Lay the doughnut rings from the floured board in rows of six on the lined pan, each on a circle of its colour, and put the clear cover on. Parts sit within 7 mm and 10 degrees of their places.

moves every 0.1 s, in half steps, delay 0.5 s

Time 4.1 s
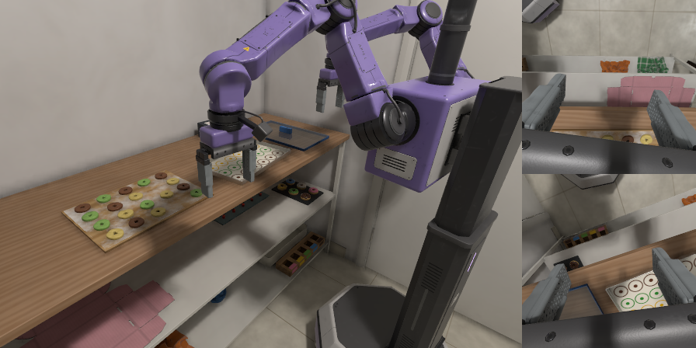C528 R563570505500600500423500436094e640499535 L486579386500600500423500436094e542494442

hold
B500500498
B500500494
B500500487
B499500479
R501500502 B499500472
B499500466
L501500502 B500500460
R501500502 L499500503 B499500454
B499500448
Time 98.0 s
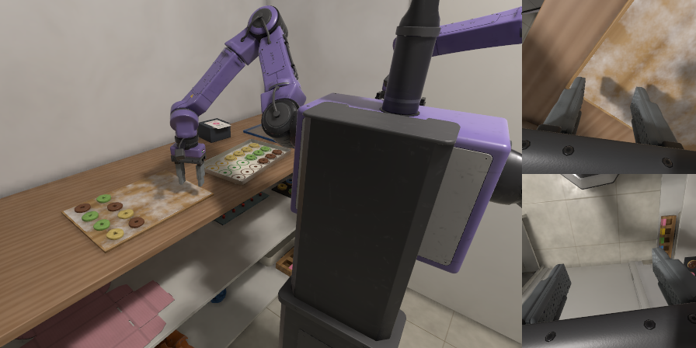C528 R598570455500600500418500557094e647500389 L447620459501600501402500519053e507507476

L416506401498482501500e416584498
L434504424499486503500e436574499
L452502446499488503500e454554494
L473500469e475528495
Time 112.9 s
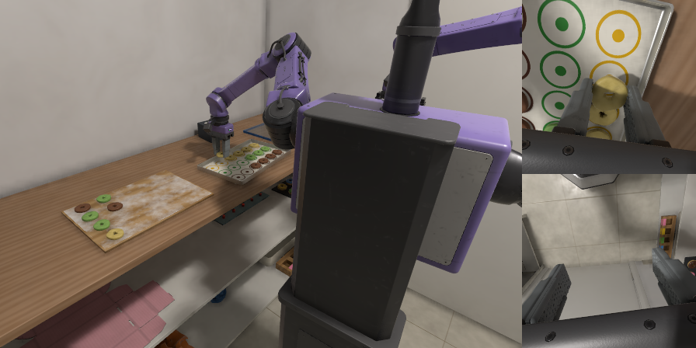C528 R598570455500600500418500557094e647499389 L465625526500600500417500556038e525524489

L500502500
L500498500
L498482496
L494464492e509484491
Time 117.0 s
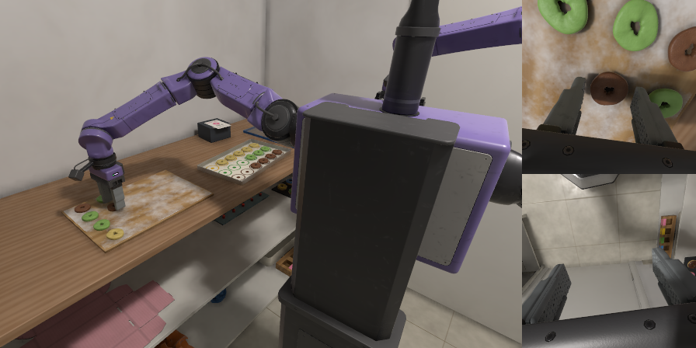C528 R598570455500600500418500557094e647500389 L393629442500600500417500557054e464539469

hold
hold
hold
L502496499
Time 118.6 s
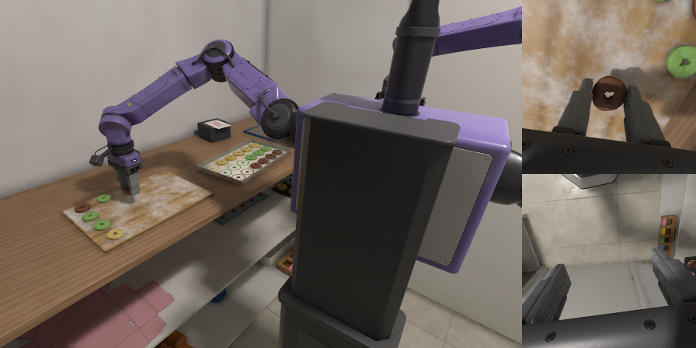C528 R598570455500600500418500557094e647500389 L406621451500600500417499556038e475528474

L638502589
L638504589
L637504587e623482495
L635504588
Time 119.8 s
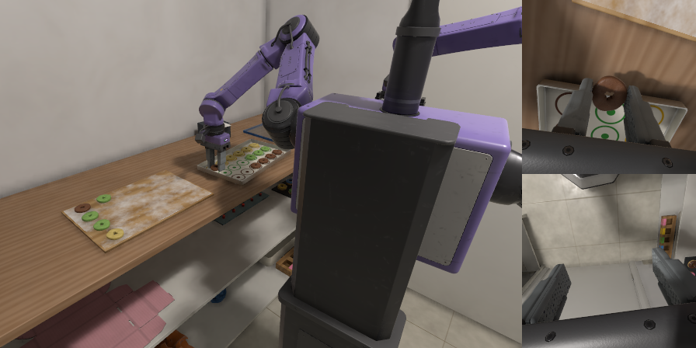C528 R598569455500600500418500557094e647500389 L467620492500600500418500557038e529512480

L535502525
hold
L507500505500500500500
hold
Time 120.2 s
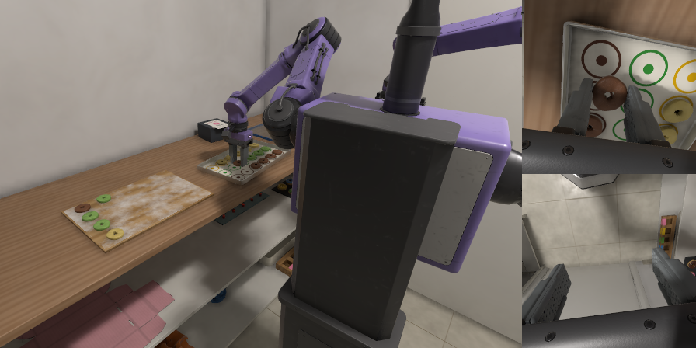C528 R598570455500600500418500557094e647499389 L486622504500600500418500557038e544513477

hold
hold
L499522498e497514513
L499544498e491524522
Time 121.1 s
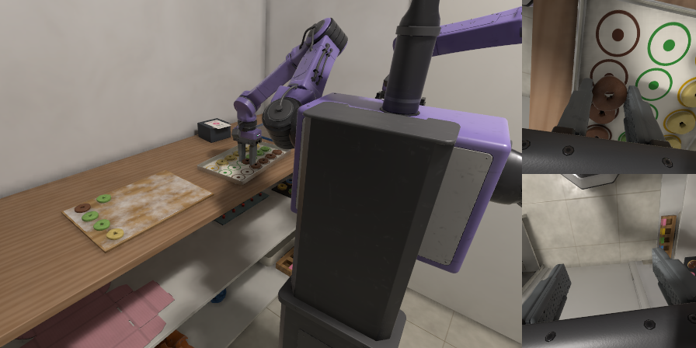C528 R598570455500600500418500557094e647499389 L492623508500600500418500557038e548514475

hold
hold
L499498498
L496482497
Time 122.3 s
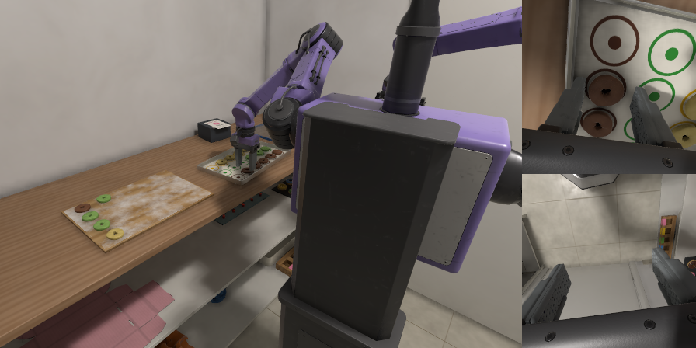C528 R598570455500600500418500557094e647499389 L489627507500600500418500557053e546516478

L363494430e393510523
L362496431e388514519
L363498429e386520513
L361500430e385524507
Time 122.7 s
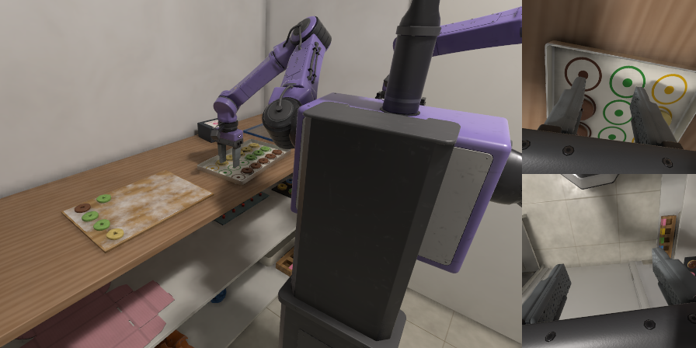C528 R598570455500600500418500557094e647499389 L473620499500600500418500557053e537513479

L362502431e384530501
L362502431e382534493
L362502431e381538487
L362504431e382542480
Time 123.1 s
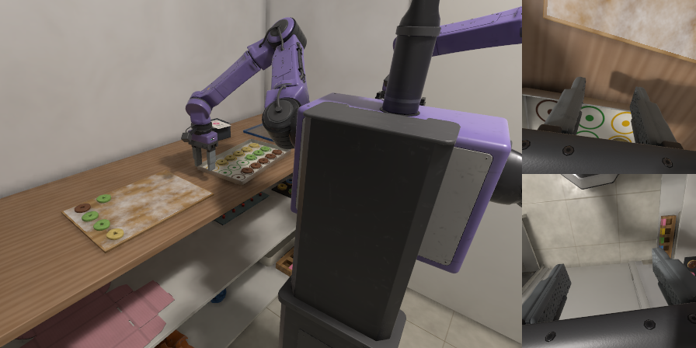C528 R598570455500600500418500557094e647499389 L452619489501600500418500557053e521514483

L362504431e384548474
L362506431e386554466
L362506431e390560460
L360506432e390570453
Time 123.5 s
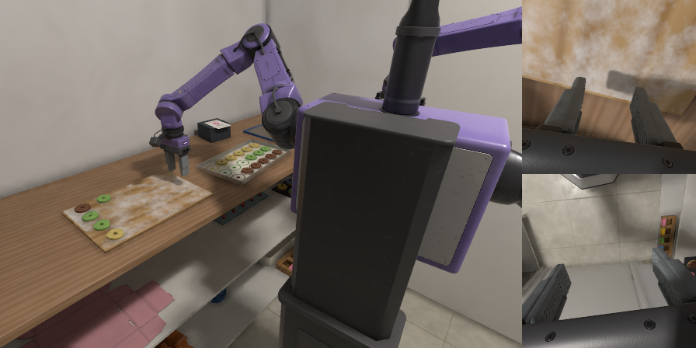C528 R598570455500600500418500557094e647500389 L431620479501600500418501557053e503518484

L363506433e397578447
L372506439
L390508448
L417506461
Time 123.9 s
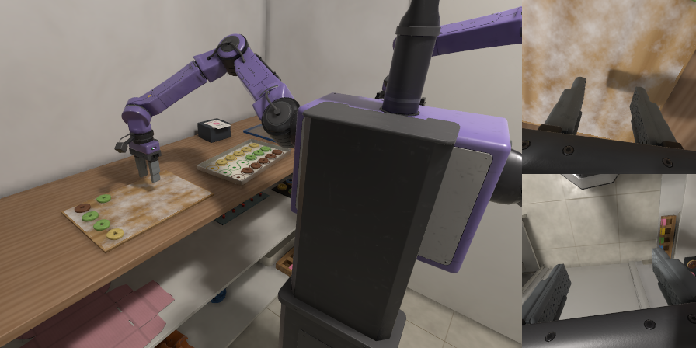C528 R598570455500600500418500557094e647499389 L410620468501600500418501557053e485525480

L442506474
hold
L484500495
hold
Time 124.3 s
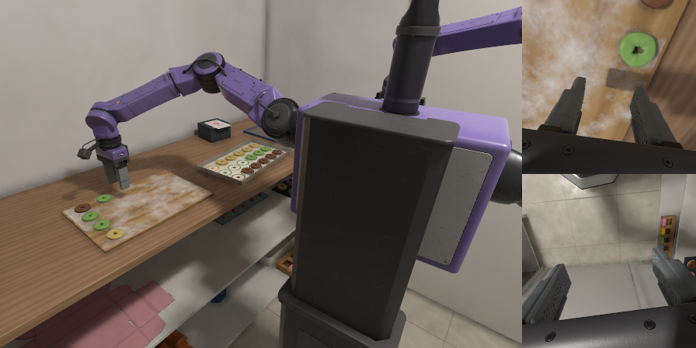C528 R598570455500600500418500557094e648499389 L389621458501600500417501556053e468536473

hold
hold
L500520500
L500540500
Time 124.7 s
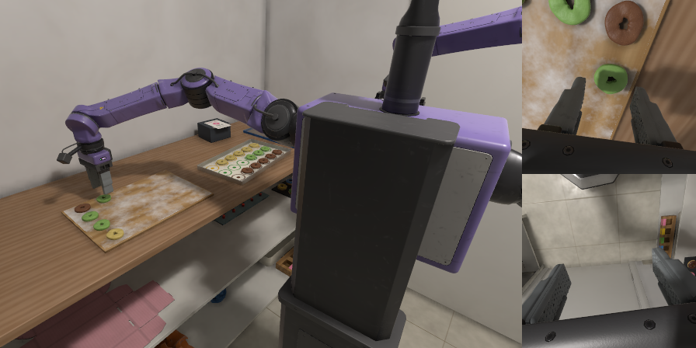C528 R598570455500600500418500557094e647499389 L380622454500600500418501557053e460545467

L500552500
L500548500
L499534498
L500520500
L500510500
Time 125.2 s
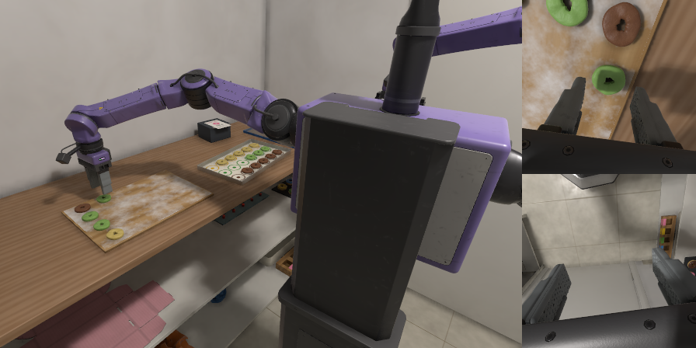C528 R598570455500600500418500557094e647499389 L380622454500600500418500557053e460546466

hold
hold
L500500500500500500484
hold
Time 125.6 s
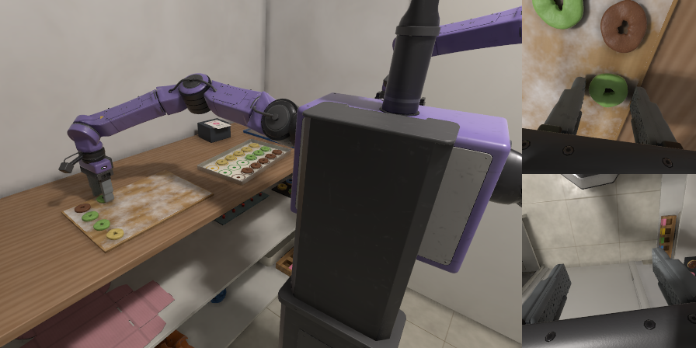C528 R598570455500600500418500557094e647499389 L379630454500600500418500557053e459549465

hold
hold
L502496499
L505482502
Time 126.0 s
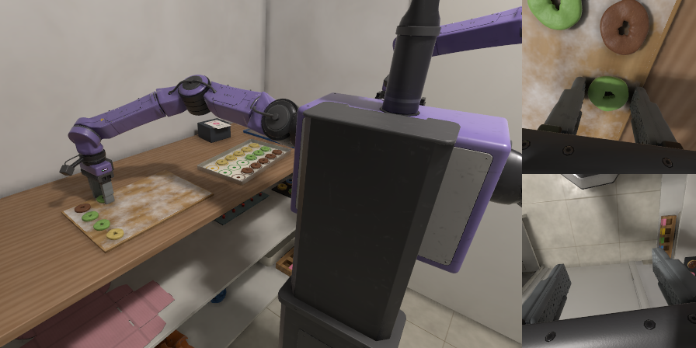C528 R598570455500600500418500557094e647499389 L379631454500600500418500557053e459550465

L511464508
L531448522
L556440539
L586448559e570412554
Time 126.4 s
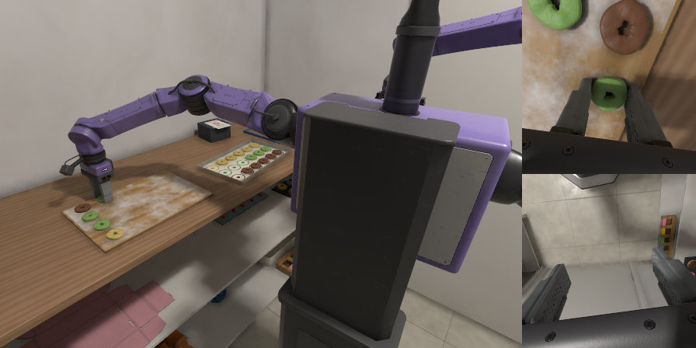C528 R598570455500600500418500557094e647499389 L379631454500600500418500557039e459550465

L609462577e589412560
L625478587e601420561
L632490592e607428555
L635494593e609438550
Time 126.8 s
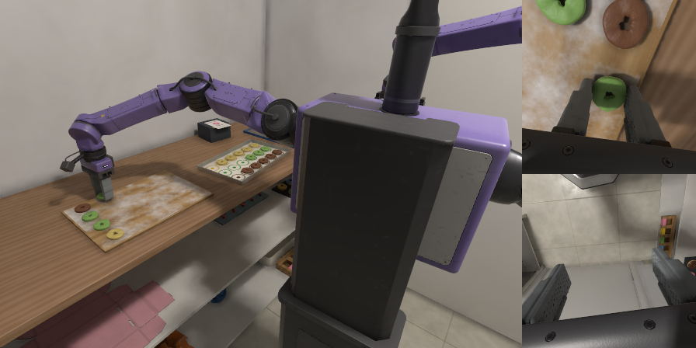C528 R598570455500600500418500557094e647499389 L381627455500600500418500557038e460546467

L635498593e609446543
L635498593e611454538
L635500593e612462530
L635500593e611468524
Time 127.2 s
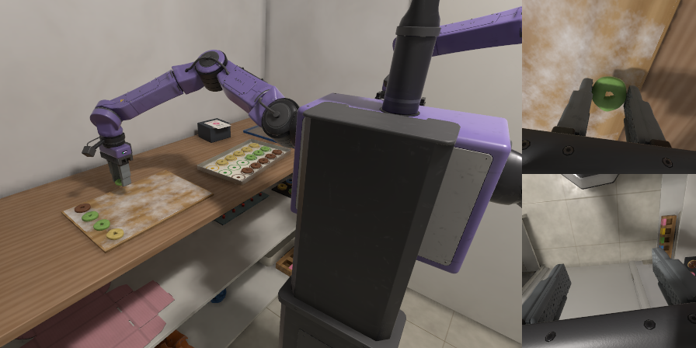C528 R598570455500600500418500557094e647500389 L394620465499600500417499556038e472533475

L635502593e610474518
L634502591e607478513
L632502592e605484507
L632504592e603488504
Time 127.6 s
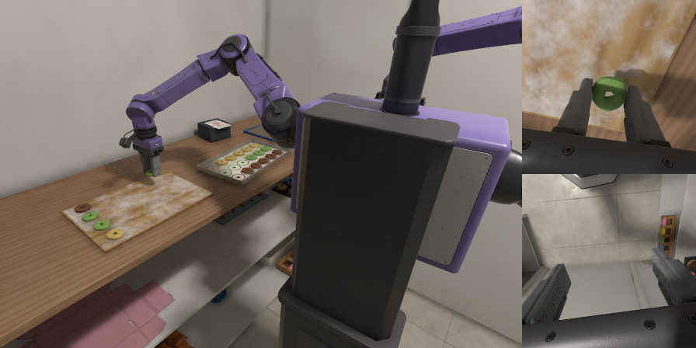C528 R598570455500600500418500557094e647499389 L415619479499600500417499557038e489524482

L632504592e598492499
L632506592e595496497
L631506590e591502494
L632506592e586506492
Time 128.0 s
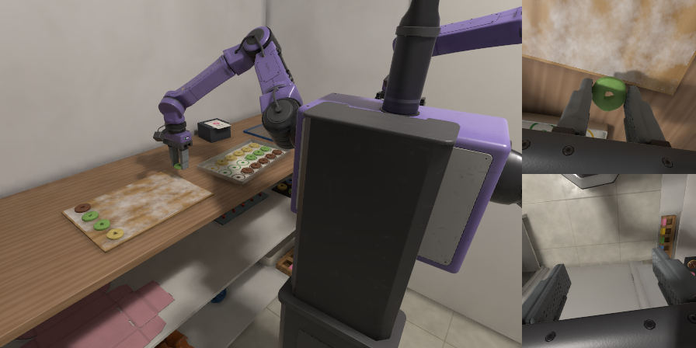C528 R598570455500600500418500557094e647499389 L435620493499600500418499557038e506519485

L630508591e581510492
L620508585e570512491
L604508572e557514493
L580506556e542512494
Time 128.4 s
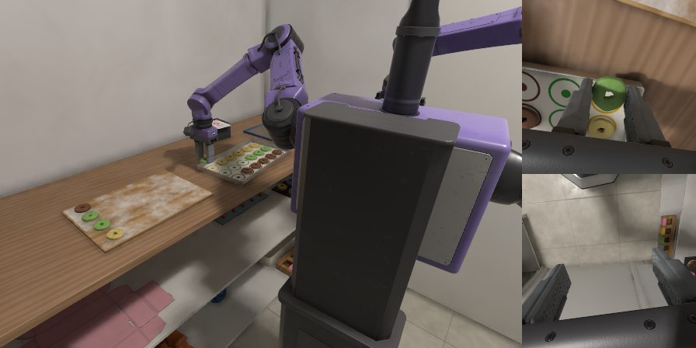C528 R598570455500600500418500557094e647499389 L455620507499600500417500556038e522518486

L558504538
L533502521
hold
hold
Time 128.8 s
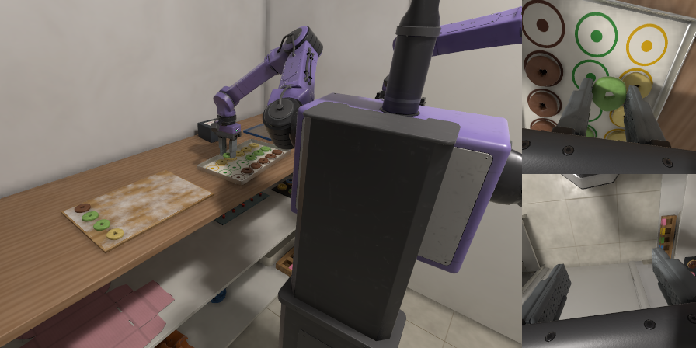C528 R598569455500600500418500557094e647499389 L475621521499600500417500556038e535519484

hold
hold
L500522500
L500542500
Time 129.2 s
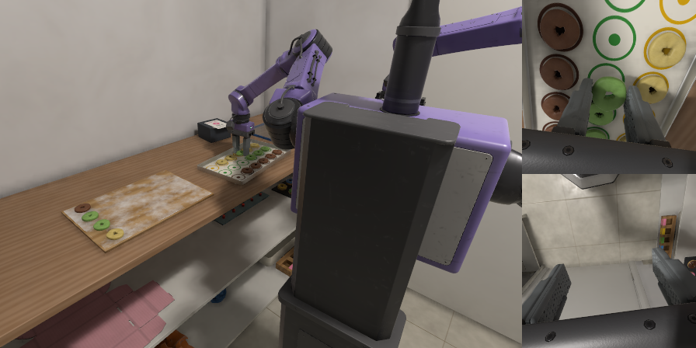C528 R598570455500600500418500557094e647499389 L486622528500600500417500556038e540521484

L500554500
L498550501
L501534502
L500522500502500499515
hold
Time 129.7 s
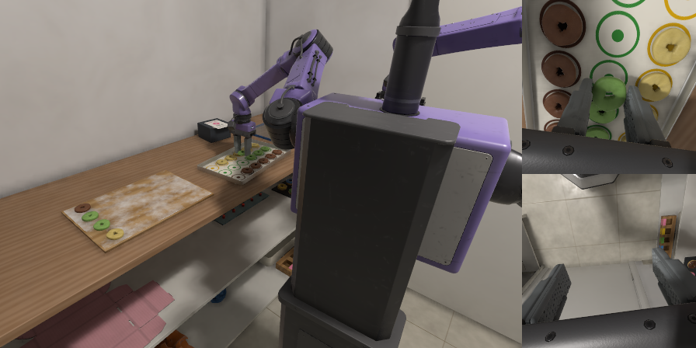C528 R598570455500600500418500557094e647499389 L486623528500600500418500557038e540521484

hold
hold
L500498500
L498482496e508494494
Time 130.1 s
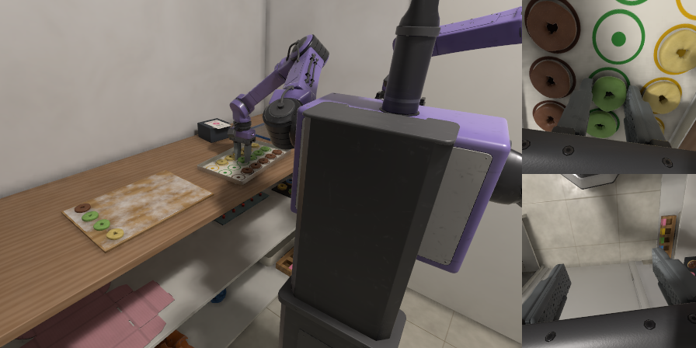C528 R598570455500600500418500557094e647499389 L486630528500600500418500557038e539525486

L492462488
L479444468500498500500
L465438444500496500500
L442448413500494500500e490454476
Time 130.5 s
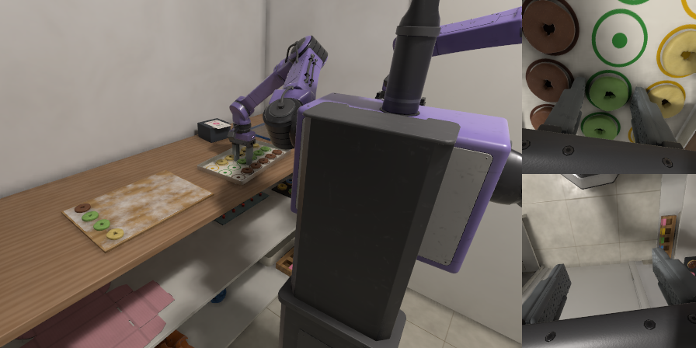C528 R598570455500600500418500557094e647499389 L486632528500600500418500557053e538525487

L428462391500494500500
L418478374498492501500
L413486369498492501500e455470491
L411492366498492501500e446476496
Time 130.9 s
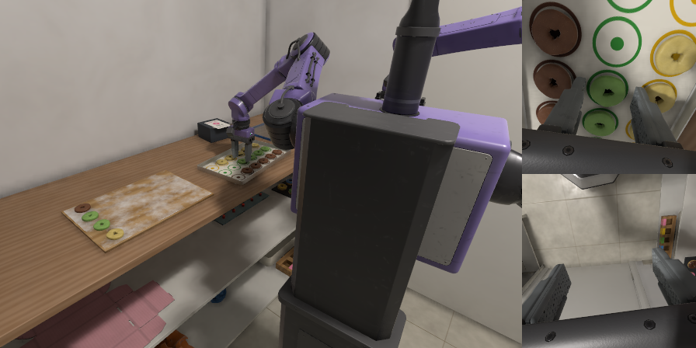C528 R598570455500600500418500557094e647500389 L485626526500600501417500556053e539523485

L412494363498492501500e438482498
L412498363498492501500e428486501
L413498365500492500500e421490500
L411500366500492500500e413496502
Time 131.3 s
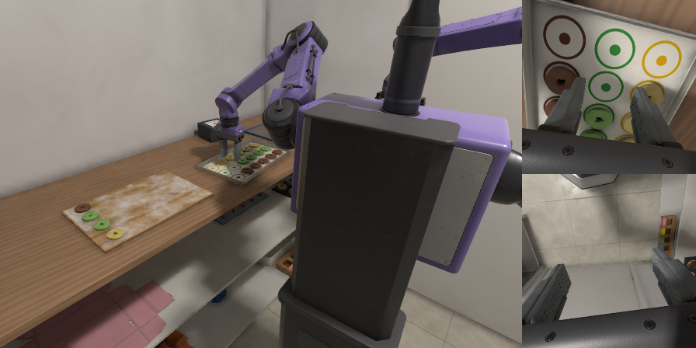C528 R598570455500600500418500557094e647499389 L474620510500600501415500553053e536516482

L411500366e408502500
L410502364498494501500e402506496
L410502364498492501500e395512493
L410502364498492501500e393518489
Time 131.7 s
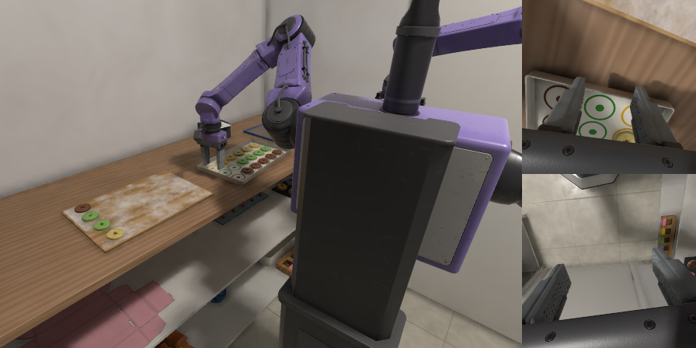C528 R598570455500600500418500557094e647499389 L460619490500600500413500550053e527512481

L410502364498492501500e389524485
L410504364498492501500e389528480
L410504364499492503500e385536473
L410506364499492503500e387544468
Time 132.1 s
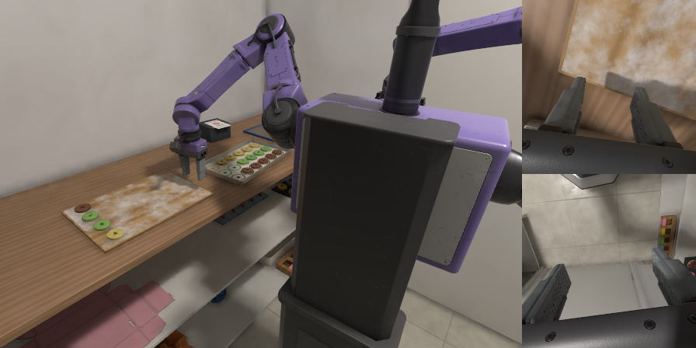C528 R598570455500600500418500557094e647499389 L447620470501600501412500547053e513512481

L410506364e389552462
L411508366498494501500e390572464
L412508367498494501500e395596470
L419508377498492501500e407612476
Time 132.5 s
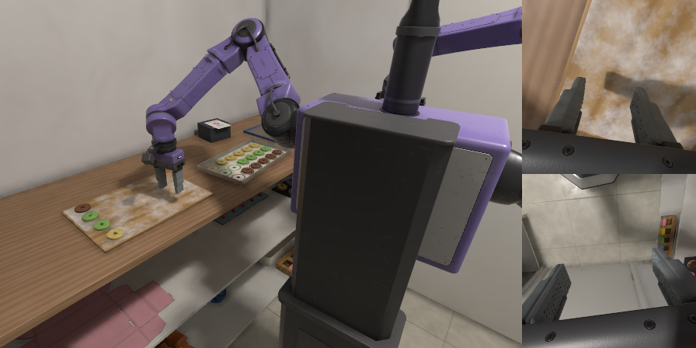C528 R598570455500600500418500557094e647500389 L433620449501600500410501543053e496515479

L429506392e420618476
L445504418499494503500e441596476
L461502441e460568480
L478500466e477540485
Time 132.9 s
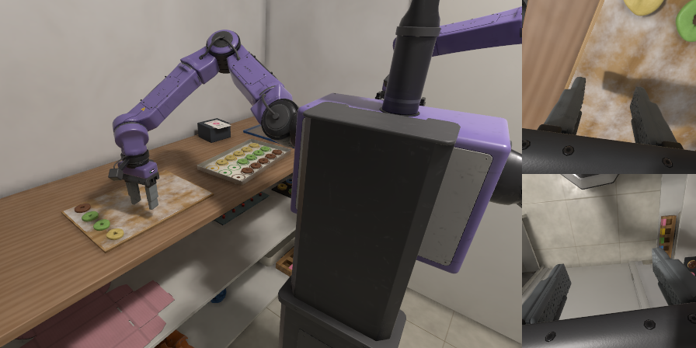C528 R598570455500600500418500557094e647500389 L419621429500600501408500539053e478522474

L489500483
hold
hold
hold
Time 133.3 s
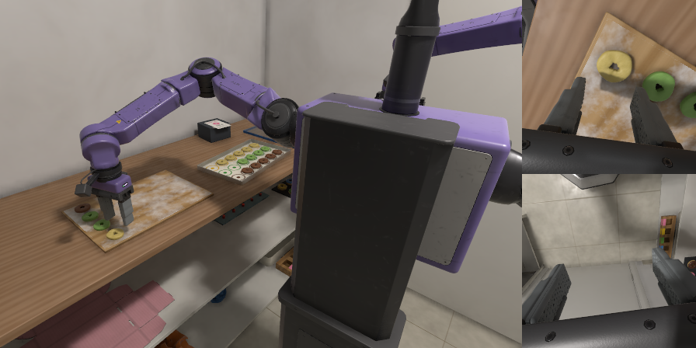C528 R598570455500600500418500557094e647499389 L409622413501600500407500536053e465539470

L500522500500498500500
L502540499
L502552499
L502546499
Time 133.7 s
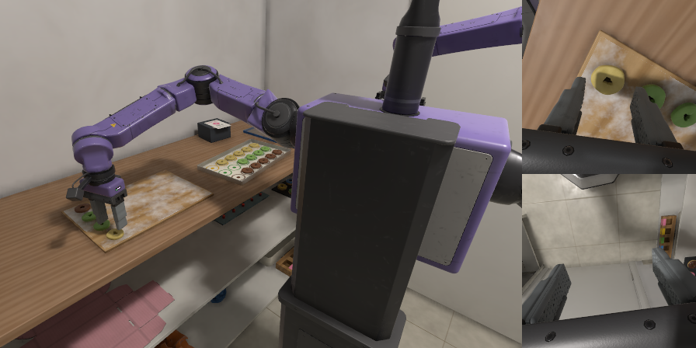C528 R598570455500600500418500557094e647499389 L407622410500600500407500536053e462544468

L501534502
L502520499500500500500
hold
L500504500
hold
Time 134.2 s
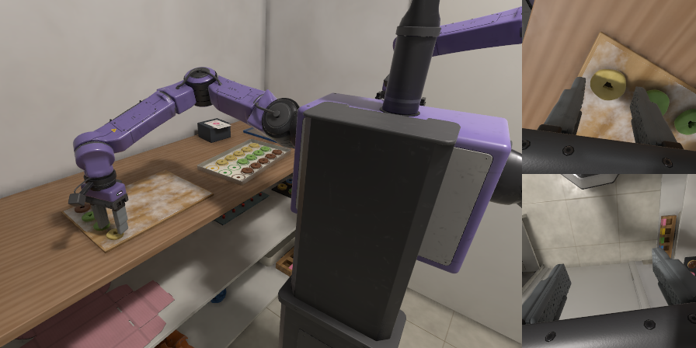C528 R598570455500600500418500557094e647499389 L407626410500600500406500535053e461545468

L500500500500500500484
L500500500
hold
hold
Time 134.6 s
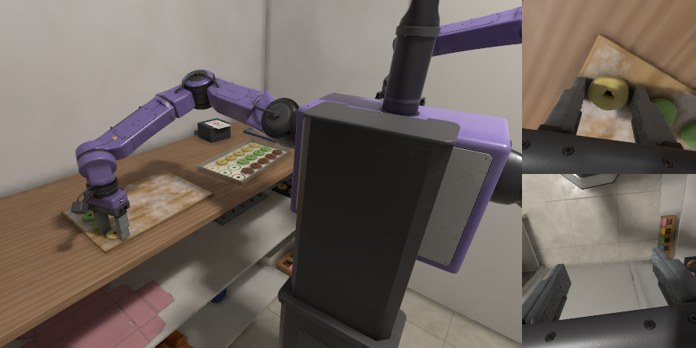C528 R598570455500600500418500557094e647499389 L407631410500600500406500535053e461546467

L500498500
L502482504
L506464512
L517448534500502500500
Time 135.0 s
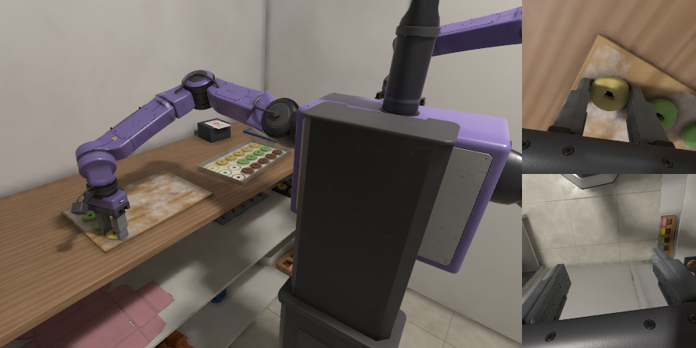C528 R598570455500600500418500557094e647499389 L407631410500600500406500535042e461547467

L531442561500506500500
L545450592500508500500
L557462617500508500500
L564478634502508499500
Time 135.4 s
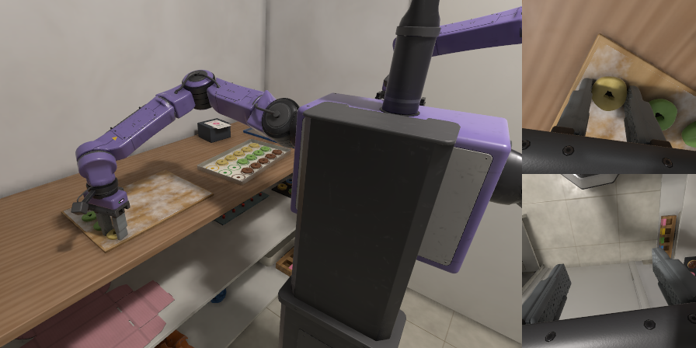C528 R598570455500600500418500557094e647499389 L407631410500600500406500535038e461546467

L567486641501510497500
L568492643501510497500
L570496642499510498500
L570498642500510500500e606464536
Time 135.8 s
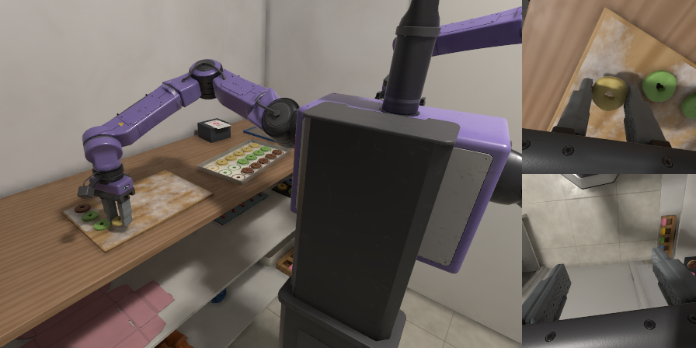C528 R598570455500600500418500557094e647499389 L410623417499600500407499537038e467538472

L570500642500510500500e606472531
L568500643e600480525
L568502643501508497500e595484519
L568502643501508497500e591490516
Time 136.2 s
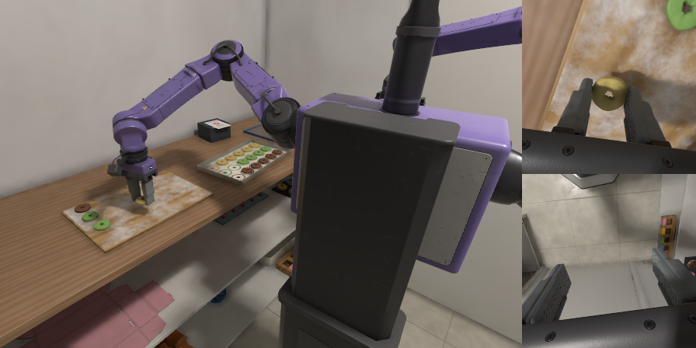C528 R598570455500600500418500557094e647499389 L420620437500600500409500541038e482527480

L568504643502510499500
L568506643500510500500
L568506643500510500500e572502508
L570508642500510500500e564508508
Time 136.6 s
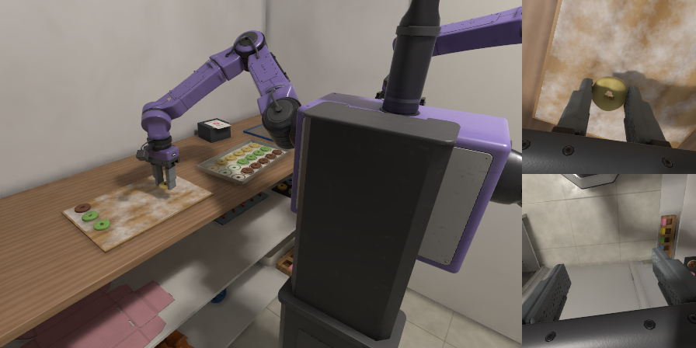C528 R598570455500600500418500557094e647499389 L430620459499600500411499545038e498522485

L567508641502508499500e558514508
L564508629502508499500
L555506613502508499500
L542504586502508499500
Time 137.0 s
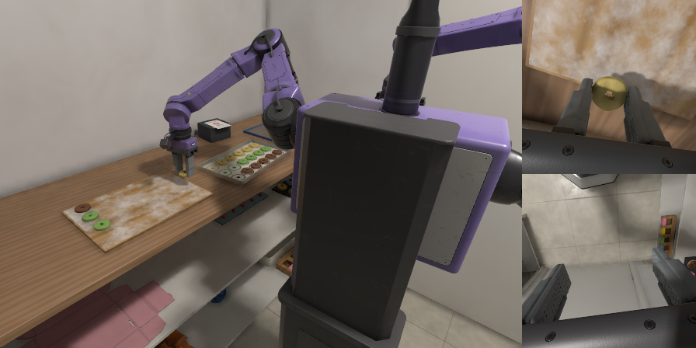C528 R598570455500600500418500557094e647499389 L441620481500600500413500549038e512521487

L529504561
L517502534
hold
hold
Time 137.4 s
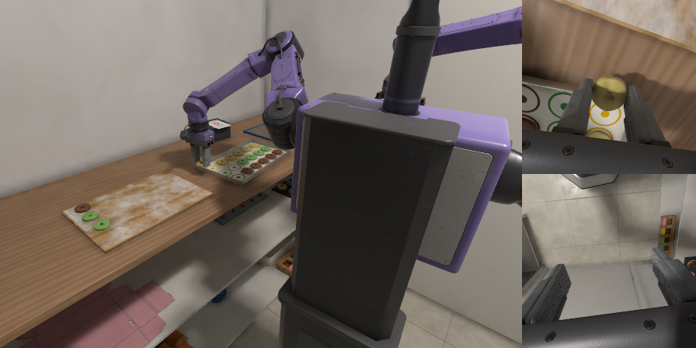C528 R598570455500600500418500557094e647499389 L451622502500600500415500553038e522522488

hold
hold
L500522500
L499544498e491526513
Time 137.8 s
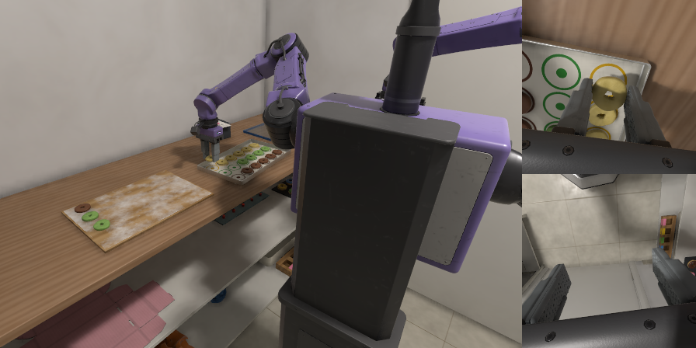C528 R598570455500600500418500557094e647499389 L457622514500600500417500556038e524524489

L499554498
L498550501
L500534500
L500522500500500500515
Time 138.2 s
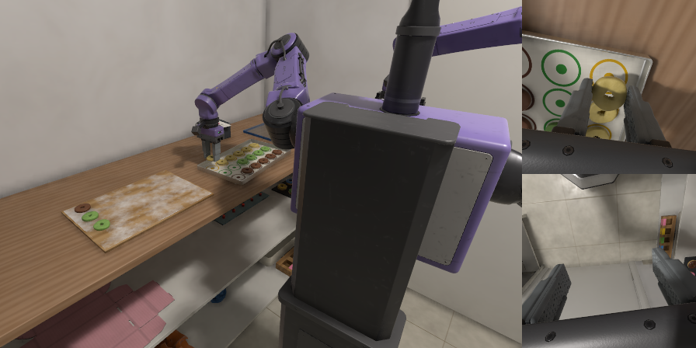C528 R598570455500600500418500557094e647499389 L457622514500600501417500556038e525524489

hold
hold
hold
L500498500
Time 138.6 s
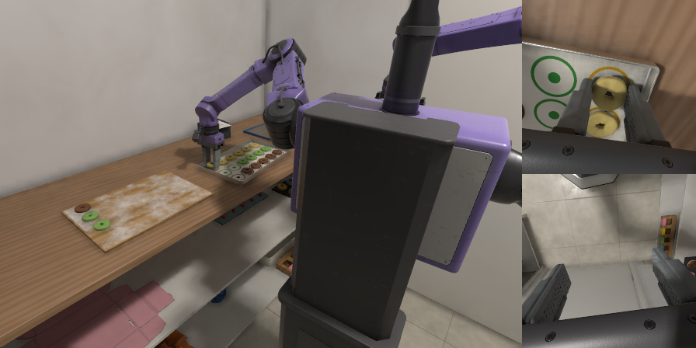C528 R598570455500600500418500557094e647499389 L457630514500600500417500556038e523527491

L498482496
L495464489
L480446470
L466438446e495468485
L445446418500498500500e479472486
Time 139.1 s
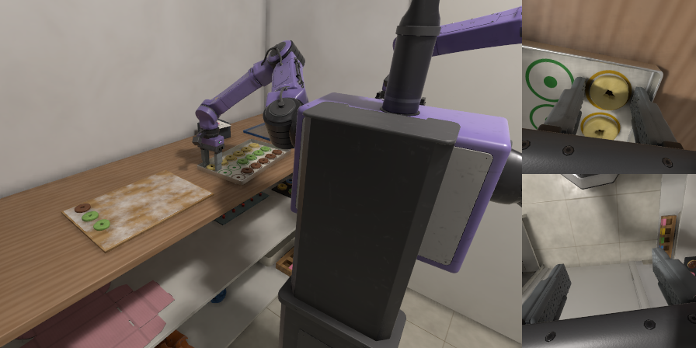C528 R598570455500600500418500557094e647499389 L457632514500600500417500556053e522529491

L430460394e462478488
L420476379e444484491
L417486372498498501500e433490492
L414492371498498501500e424498492
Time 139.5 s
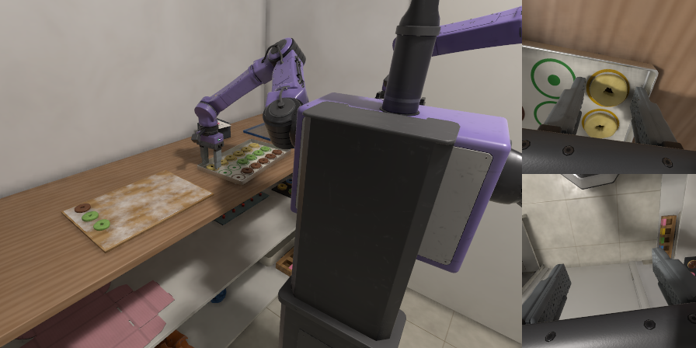C528 R598570455500600500418500557094e647499389 L456628513500600500417500556053e523526490

L414496371498496501500e417504491
L415498368e410510487
L415500368e407514485
L415502368500498500500e402520480
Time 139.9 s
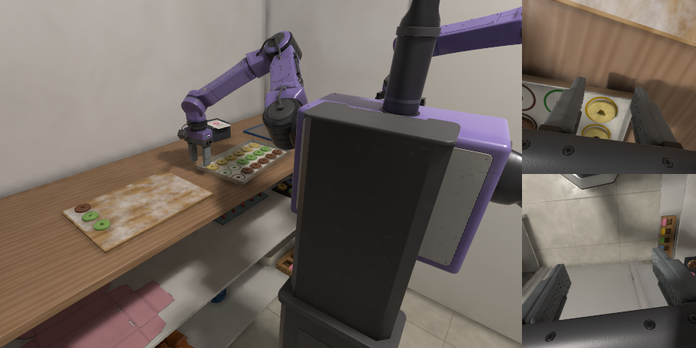C528 R598570455500600500418500557094e647500389 L447621499500600501417500556053e518522488

L413502369500498500500e401524477
L413504369e397530470
L415504368498496501500e400536466
L415506368e399544460
